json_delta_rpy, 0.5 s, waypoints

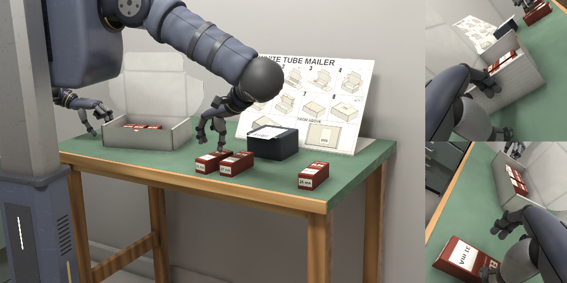R 353 -237 874, 6 17 -98, 31 94 18, 52, tips 15 13 125, 24 80 126, 6 80 125, -10 40 66, -22 39 59. L 481 253 842, 9 -45 -89, -17 87 -46, 52, tips 15 -13 125, 24 -80 125, 6 -80 125, -9 -40 66, -21 -39 60. Base. Camera -1080 -984 1355, 85 44 -28, 45 -89 -4

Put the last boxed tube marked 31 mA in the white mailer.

{"right": {"position": {"x": 0.3, "y": 1.4, "z": -23.7}, "rotation": {"roll": 0.1, "pitch": 0.0, "yaw": 0.2}, "thumb": {"thumb_x": 0.1, "thumb_y": 0.0, "thumb_z": 0.0}, "index": {"index_x": 0.0, "index_y": 0.2, "index_z": 0.0}, "ring": {"ring_x": -0.1, "ring_y": 0.2, "ring_z": -0.4}, "little": {"little_x": 0.1, "little_y": 0.0, "little_z": 0.1}}, "left": {"position": {"x": 0.1, "y": 0.1, "z": -0.1}, "thumb": {"thumb_x": -0.1, "thumb_y": -0.3, "thumb_z": 0.0}, "index": {"index_x": 0.0, "index_y": -0.2, "index_z": 0.0}, "middle": {"middle_x": 0.0, "middle_y": 0.2, "middle_z": 0.0}, "ring": {"ring_x": 0.0, "ring_y": 0.3, "ring_z": -0.3}, "little": {"little_x": 0.2, "little_y": 0.0, "little_z": 0.0}}}
